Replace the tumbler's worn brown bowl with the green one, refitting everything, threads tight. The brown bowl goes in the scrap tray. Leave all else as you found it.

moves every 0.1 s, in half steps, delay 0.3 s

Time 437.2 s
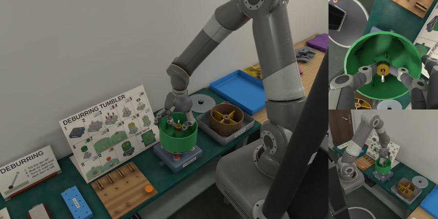C540 R512706471500600500419500558023t500475675i530595676m500522677r470595676e563560436

R500500500500600500500
R500498500500600500500
R500500500500600500500
R500500500500598500500e482498485
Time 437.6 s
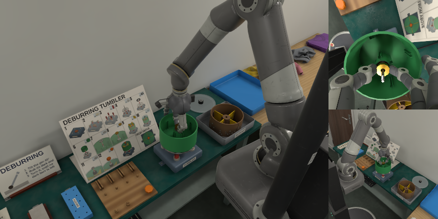C540 R512706471500600500483500599023t500475675i530595676m500522677r470595676e558559432

R499498498500600500500
R499500498500600500500
R499500498500598500500
R500498500499598498500
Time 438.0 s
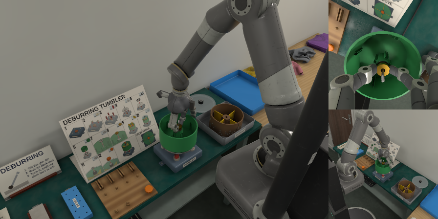C540 R512706471500600500557500582023t500475675i530595676m500522677r470595676e554558428

R499500498499600498500
R499500498500600500500
R499498498500596500500e485500483
R499500498500564500500
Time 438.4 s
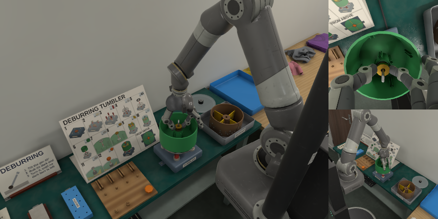C540 R512706471500600500598500519023t500475675i530595676m500522678r470595676e548558423

R499500498500524500500
hold
Rt500515495m500477491
Rt500512496m500481493
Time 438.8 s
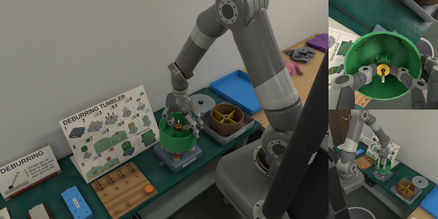C540 R512706471500600500592500461023t500475675i530595676m500522678r470595676e544559420

Rt500505498m500492497
R499498498500496500500t500499500m500501500
R499498498500490500500t500498500m500501500
R502498499501484502500t500497500m500502500
R502498499501454502500t500496500m500503500
R500498500500416500500t500494500i500512494m500506500r500512494
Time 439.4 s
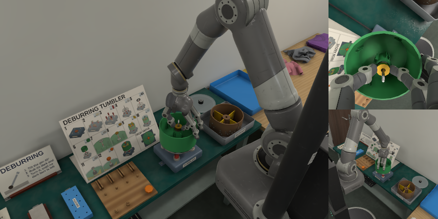C540 R512706471500600500592500462026t500474675i530595676m500523678r470595676e544559420

R501500502500396500500t500494500i500520489m500505500r500517491
R501500502500392500500t500497500i500520488r500517490
R501500502500392500500i500516489r500516489
R498500501500392500500i500511491r500514490
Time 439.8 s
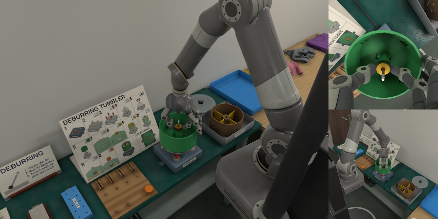C540 R512706470500600500600500498034t500470675i530597675m500527678r470597675e547558421

R498500501500394500500i500508494r500510492
R500500500500394500500
R502500499500394500500r500503498
R500500500498394501500i500501499e530504526
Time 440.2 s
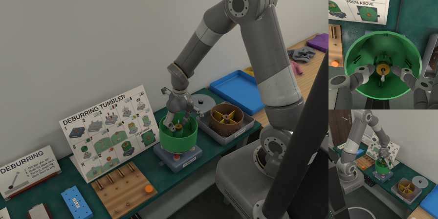C540 R512706471500600500568500574040t500467676i530620661m500530678r470619662e552558426

R500498500498392501500
R501500502500392500500
R499500498500394500500r500502498
R499500498500394500500r500502498
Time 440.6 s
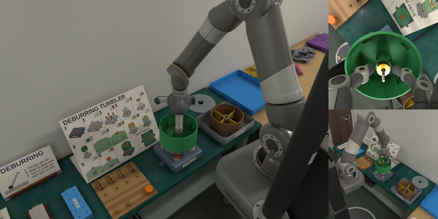C540 R512706470500600500491500600040t500467676i530624657m500530678r470625657e557558431

R500500500500394500500
R502500499500394500500
R500500500500394500500
R500500500499392498500r500503497e526512529
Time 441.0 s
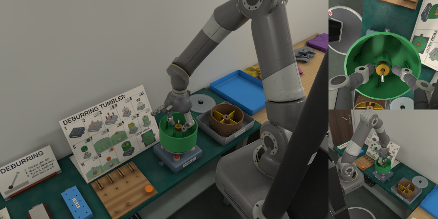C540 R512706470500600500420500560040t500467676i530625657m500530678r470623659e563559435

R500500500500392500500
R502500499500394500500
R502500499500394500500
R500500500500394500500
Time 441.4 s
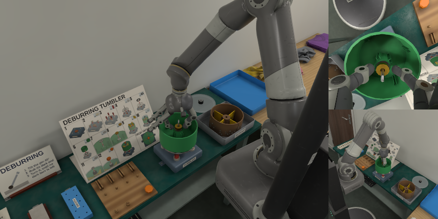C540 R512706470500600500402500480040t500467676i530625657m500530678r470623659e568561440

R500502500500394500500
R500500500500394500500
R502500499500396500500
R501500502500398500500
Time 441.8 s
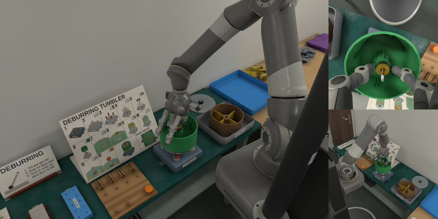C540 R512706470500600500449500414040t500467676i530625657m500530678r470622659e574564445

R500500500500430500500e519516521
R500500500500472500500
hold
hold
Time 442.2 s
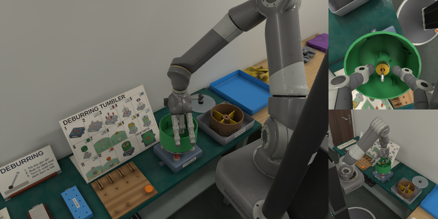C540 R512706470500600500528500404040t500467676i530625657m500530678r470622659e579567450

Rt500501500m500498500r500502498
Rt500509500m500495500
Rt500510500
Rt500504500m500495500r500503497
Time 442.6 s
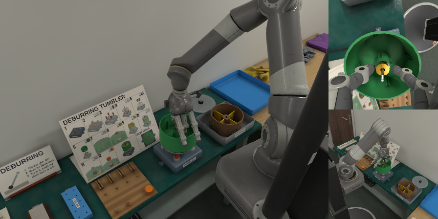C540 R512706470500600500539500408040t500467676i530625657m500530678r470622659e581568452

Rt500499500m500495500
Rt500502499m500498499
Rt500509497i500496503m500489496r500501499
Rt500518494i500493506m500477490r500498501
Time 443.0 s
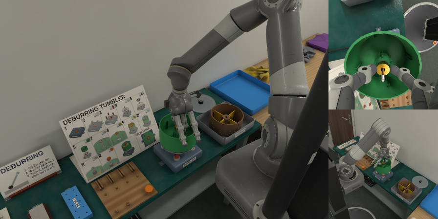C540 R512706470500600500539500408028t500473676i530625657m500525678r470621660e581568452

R500500500500502500500t500526490i500492506m500466483r500495504
R500498500500530500500t500524490i500492506m500467484r500494505
R499498498500572500500i500492506m500467485r500495504
R499498498500594500500t500522491i500492505m500468485r500496503
R499498498500600500500i500492505m500469486
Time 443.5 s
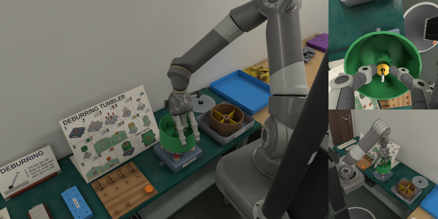C540 R512706470500600500539500408023t500475675i530619662m500522677r470615665e581568452

R499498498500600500500t500521492i500492505r500498502
R499498498500600500500i500492505m500470487
R499498498500600500500i500492505
R499498498500598500500i500491504m500471487r500497502
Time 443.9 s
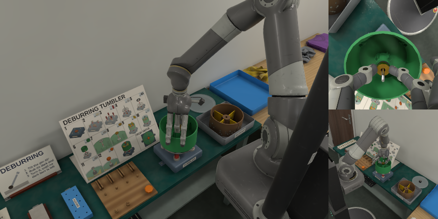C540 R512706470500600500474500403023t500475675i530609668m500522677r470610669e576565448

R499498498500598500500i500493503r500495503
R499498498500600500500t500520492r500496502
R499498498500600500500
R497498499500600500500m500472488r500498501
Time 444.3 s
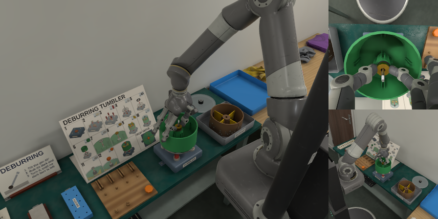C540 R512706470500600500414500449023t500475675i530599674m500522677r470608670e571562443

R497498499500600500500r500496502
R499498498500598500500e481496483
R498498501500598500500
R498498501500600500500r500497501
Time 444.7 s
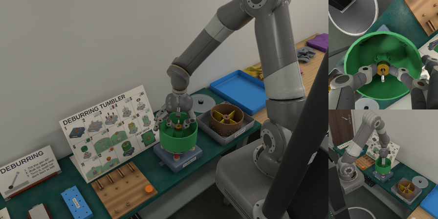C540 R512706471500600500403500524023t500475675i530595676m500522677r470603673e565560438

R498498501500600500500
R498498501500598500500r500497501
R498498501500568500500r500497501
R497498499500526500500
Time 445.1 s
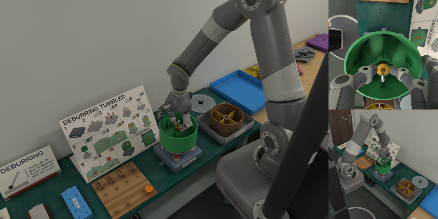C540 R512706471500600500448500585023t500475675i530595676m500522677r470599675e560559434

R497498499500504500500
hold
R498498501500500500500
R500498500500530500500
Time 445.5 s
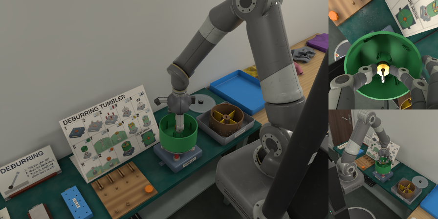C540 R512706471500600500496500600023t500475675i530595676m500522677r470595676e557559431

R500498500500574500500
R498498501500596500500
R500498500500602500500
R500498500500604500500
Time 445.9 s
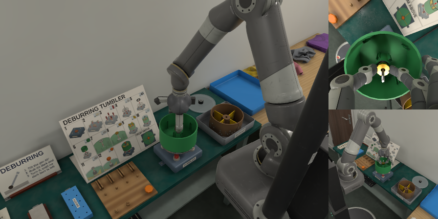C540 R512706471500600500506500600023t500475675i530595676m500522677r470595676e556558430

R500498500500602500500
R500498500500572500500e489500490
R501498502500530500500
Rt500519493m500473489
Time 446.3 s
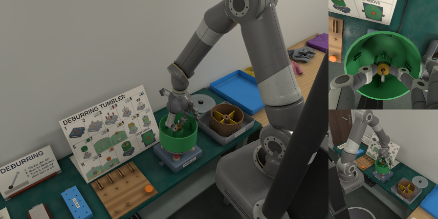C540 R512706471500600500574500567023t500475675i530595676m500522677r470595676e551558426

hold
hold
hold
hold
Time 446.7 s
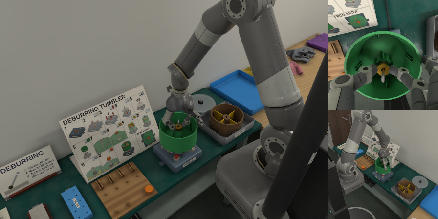C540 R512706471500600500591500540023t500475675i530595676m500522677r470595676e550558424

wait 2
R501498502500540500500
R503498501500574500500
R502498499500554500500
Rt500518493m500474489
hold
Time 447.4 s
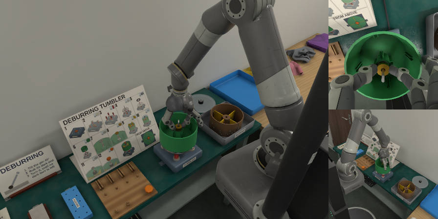C540 R512706471500600500595500530024t500475675i530595676m500522677r470595676e549558424

hold
R500498500500520500500
R503498501500534500500
R503498501500524500500
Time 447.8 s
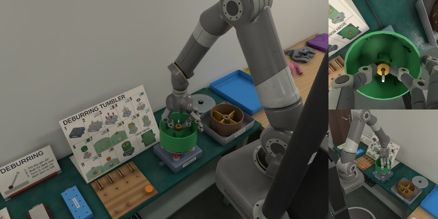C540 R512706471500600500600500508024t500475675i530595676m500523677r470595676e547558422

R501498502500510500500
hold
hold
R502498499500502500500t500509497m500486495
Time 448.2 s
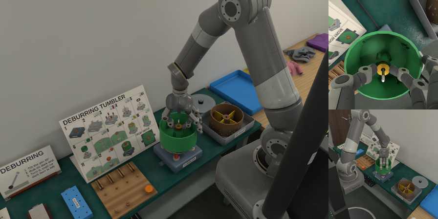C540 R512706471500600500600500493024t500475675i530595676m500523677r470595676e546558421

R502498499498500501500t500499500m500499500
R503498501498494501500t500499500m500501500
R501498502500490500500t500498500m500503500
R500500500500484500500t500497500m500504500
R500500500500480500500t500496500i500508496m500505500r500508496
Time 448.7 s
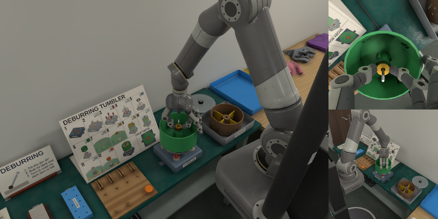C540 R512706471500600500600500494026t500474676i530595676m500523678r470595676e547558421

R502500499500486500500t500496500i500519490m500504500r500517491
Ri500520488m500503500r500517491
Ri500518488r500516489
Ri500512491r500514489
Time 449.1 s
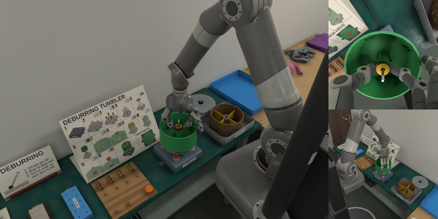C540 R512706471500600500600500506034t500470676i530596675m500527678r470596675e547558422

Ri500508493r500511491
Ri500504496
hold
R497500499r500502499
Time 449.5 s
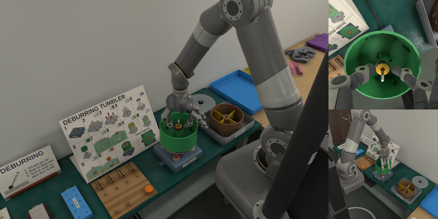C540 R513706471500600500600500508039t500468676i530620661m500530678r470617663e548558422

hold
R500500500
hold
hold
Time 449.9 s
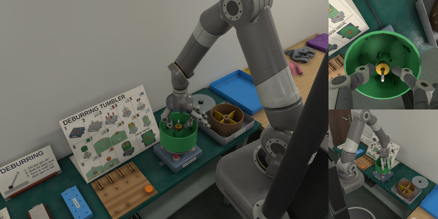C540 R512706471500600500600500508039t500468676i530624657m500530678r470624657e547558422

Rt500505500m500495500
R503500501
Rt500505500
Rt500505500m500495500
R500500500500506500500t500500499
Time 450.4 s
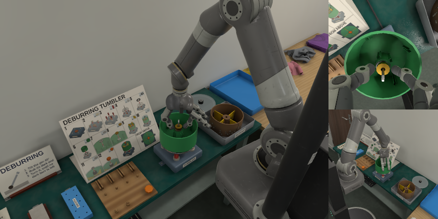C540 R512706471500600500600500508035t500470676i530624657m500528678r470625657e547558422

R500500500500512500500t500503499i500500501m500496499r500499501
R500500500500518500500t500511496i500496504m500486494r500496504
R500500500500526500500t500519493i500493506m500474488r500493506
R500500500500530500500t500524490i500493506m500467484r500491507
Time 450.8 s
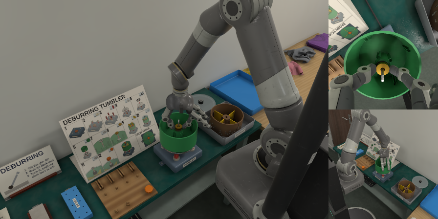C540 R513706471500600500600500505028t500472676i530624657m500523678r470625657e547558422

R500498500500530500500t500524490i500492506m500466483r500491507
R500498500500520500500t500526490i500492506m500464483r500494504
Ri500492506r500497502
Ri500492505
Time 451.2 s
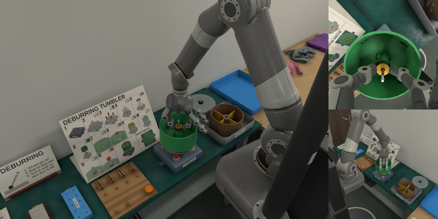C540 R512706471500600500599500486025t500474675i530618663m500522677r470614666e546558421

Rt500525490i500492505r500502499
R501498502500504500500i500493504m500465483
R501500502500516500500t500524490i500493504
R501500502500526500500
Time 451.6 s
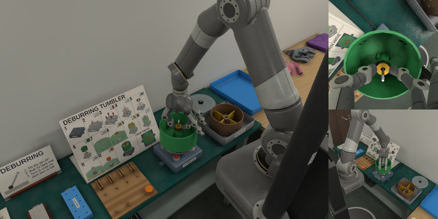C540 R512706470500600500598500481025t500474675i530608670m500522677r470606672e545558420

R502498503501520502500t500523491i500495502m500466484
hold
Ri500496501m500468485
Ri500496502
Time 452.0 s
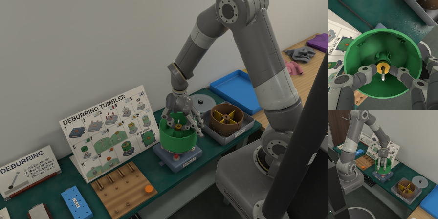C540 R512706470500600500595500470023t500475675i530600674m500521677r470608670e545559420

Rt500517494i500498501m500476490
R503500505500500500500t500506498i500501500m500491497
R503500505500496500500t500499500i500502499m500501500
R503500505502492499500t500498500i500502499m500502500
R503500505502484499500t500497500m500503500
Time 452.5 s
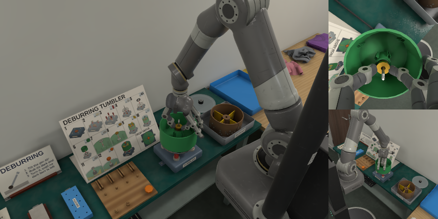C540 R512706470500600500595500468024t500475675i530595676m500522677r470608670e545558420

R502500503500450500500t500496500m500503500
R501500502500424500500t500495500i500514492m500505500r500508494
R500500500500446500500i500517490r500512491
Rt500498500i500516490r500512491
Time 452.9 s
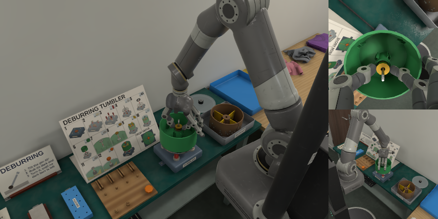C540 R512706470500600500597500475030t500471675i530597675m500525677r470608670e545558420

R499498498500498500500i500514490r500508493
Ri500511491m500501501r500505495
Rt500503501i500509493m500497501r500505495
Rt500511500m500489500
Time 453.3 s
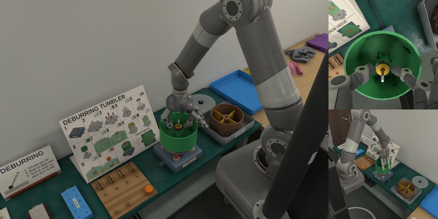C540 R512706471500600500599500512039t500467675i530612666m500529677r470619662e547558422

Rt500508500m500493500
Rt500507498i500498501m500490497r500504496
Rt500514495i500495504m500477491r500501499
Rt500523490i500493506m500464482r500498502
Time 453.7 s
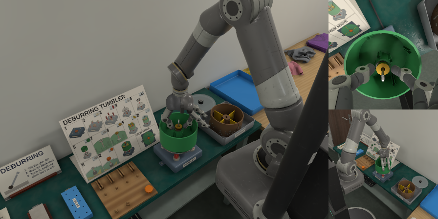C540 R512706471500600500599500513033t500470676i530625657m500526678r470619662e547558422

Rt500525489i500492506m500463481r500495504
Rt500526489i500492506m500463481r500494504
Ri500492506r500494504
Ri500492505r500495503
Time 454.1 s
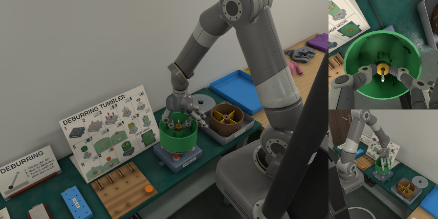C540 R512706471500600500599500513023t500475675i530620661m500521677r470616664e547558422

Ri500492505r500493504
Rt500525490i500492505r500493504
Ri500492505r500493504
R501498502498508501500i500492505r500493503
